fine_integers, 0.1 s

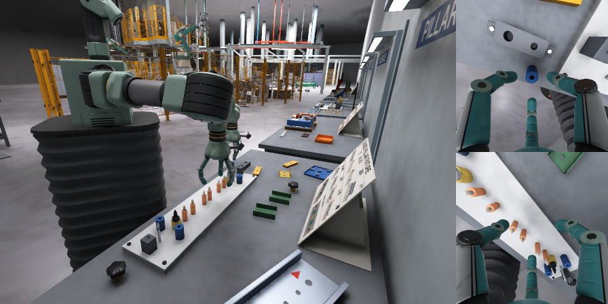R 375 -257 133, 0 0 -100, -50 -86 0, 85, tips 0 -51 147, 44 25 146, -44 25 146. L 573 96 76, 0 0 -100, 0 -100 0, 57, tips 0 36 147, 32 -18 147, -32 -19 147. Base. Camera 144 -950 492, 34 88 -33, 93 -36 1
37540,-25702,13270,30297,-8207,-51,8547,0,-5076,14701,4407,2546,14644,-4376,2530,14642,57307,9592,7561,-31390,31,45,5740,0,3647,14681,3178,-1825,14702,-3197,-1861,14703,0,0,0

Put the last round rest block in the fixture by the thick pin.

37560,-25692,13273,30297,-8209,-52,8562,0,-5074,14706,4434,2571,14646,-4388,2511,14612,57363,9553,7185,-31390,25,14,5455,0,3339,14680,2930,-1681,14699,-2952,-1711,14700,2,-1,3
